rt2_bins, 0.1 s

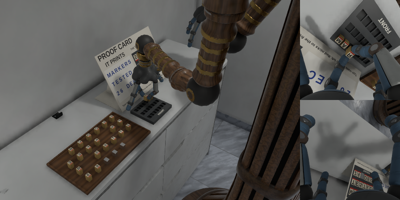R 569 -351 1122, 0 0 -100, 0 100 0, 195, tips 0 -110 179, 109 0 179, 0 109 179, -109 0 179. L 551 84 961, 1 -2 -100, -98 -21 0, 17, tips 0 19 179, 138 0 164, 0 -18 179, -137 0 166. Camera -300 833 1826, 58 -53 -62, -67 -74 1

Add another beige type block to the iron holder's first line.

0 128 128 128 128 128 128 0 128 128 128 128 128 128 128 128 128 128 128 128 128 128 124 128 128 128 252 128 128 128 128 128 128 128 128 128 128 128 128
